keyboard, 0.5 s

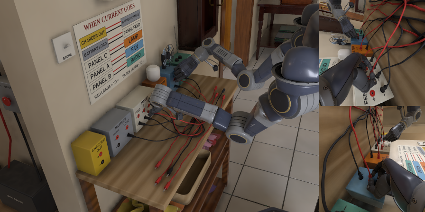R 34 684 1360, -69 66 30, -39 0 -92, 1, tips 19 35 106, 18 57 109, 6 46 62, -10 43 55, -22 42 51. L -84 692 1071, -55 78 29, -47 0 -88, 2, tips 18 -35 107, 19 -58 108, 6 -46 62, -10 -43 55, -22 -42 51. Base. Camera 757, -4 52 85, 100 7 0

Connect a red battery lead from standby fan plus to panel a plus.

R> x1 thumb -1 -1 1 index 0 0 -1 L> a5 r1 w3 e6 l1 x2 index 0 0 -1
